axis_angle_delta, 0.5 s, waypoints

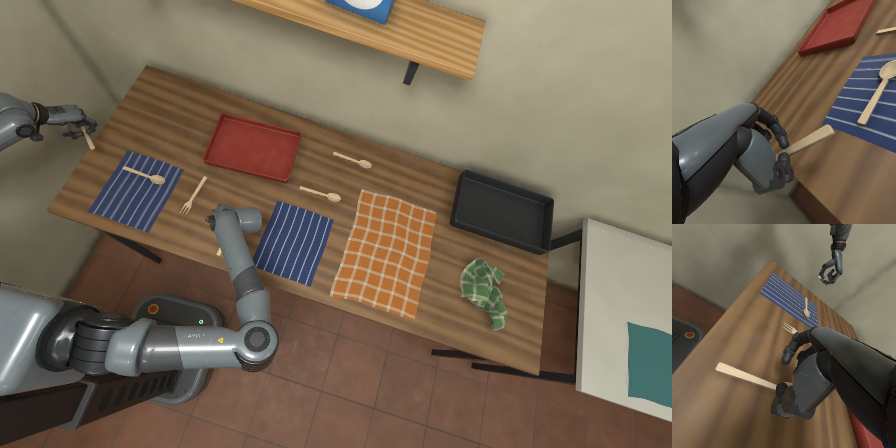R 458 -259 52, 1 1 -100, 28 96 1, 16, tips 17 24 107, 26 69 109, 6 44 75, -13 40 67. L 641 288 87, 0 -1 -100, -86 51 -1, 0, tips 18 -33 107, 25 -54 110, 6 -44 65, -13 -42 58. Base. Camera 168 -585 1146, 35 -2 -94, 24 -96 11

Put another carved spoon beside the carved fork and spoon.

right position: 0.2 -0.3 -5.3; rotation: -0.34 0.13 0.93 1.2; gripper: 1.6; thumb: 0.0 0.0 0.0; index: 0.0 0.0 0.0; middle: 0.0 0.0 0.0; ring: 0.0 0.0 0.0
left position: 0.0 0.0 0.0; thumb: 0.0 -0.4 -0.1; index: 0.0 0.4 -0.2; middle: 0.0 0.0 0.0; ring: 0.0 0.0 0.0
base: 0.0 0.0 0.0
